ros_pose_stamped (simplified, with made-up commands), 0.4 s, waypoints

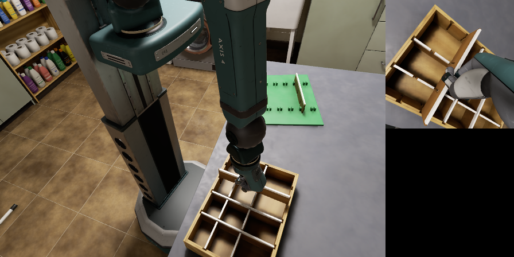R 412 -120 87, -56 1 -83, 83 -5 -56, 0, tips 37 74 98, 20 54 125, 5 40 64. Base. Camera 557 -426 671, -45 51 -73, 82 56 -11
pose: {position: {x: 0.4122, y: -0.1201, z: 0.0873}, orientation: {x: -0.693, y: -0.659, z: 0.208, w: 0.207}}
gripper: {position: 0.0000}
thumb: {thumb_x: 0.0371, thumb_y: 0.0743, thumb_z: 0.0978}
index: {index_x: 0.0199, index_y: 0.0543, index_z: 0.1251}
middle: {middle_x: 0.0053, middle_y: 0.0402, middle_z: 0.0638}
base: {forward: 0.0000, left: 0.0000, turn_left: 0.000}

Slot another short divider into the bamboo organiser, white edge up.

pose: {position: {x: 0.4124, y: -0.1192, z: 0.0699}, orientation: {x: -0.693, y: -0.659, z: 0.207, w: 0.207}}
thumb: {thumb_x: 0.0255, thumb_y: 0.0763, thumb_z: 0.0967}
index: {index_x: 0.0219, index_y: 0.0525, index_z: 0.1245}
middle: {middle_x: 0.0054, middle_y: 0.0402, middle_z: 0.0637}
base: {forward: -0.0001, left: 0.0000, turn_left: 0.001}
